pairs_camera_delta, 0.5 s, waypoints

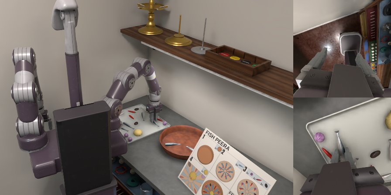R 45 149 1998, -4 88 48, -87 20 -44, 19. L -579 186 1661, -2 88 48, 98 -7 19, 94. Base. Camera 1118, 3 -88 -48

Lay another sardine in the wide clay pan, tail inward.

R: position x=+54 y=-28 z=-77 rotation rx=+0.5 ry=+3.8 rz=+1.6 grip=-2 | L: position x=+0 y=+0 z=+0 | base forward=+0 left=+0 turn_left=+0.0
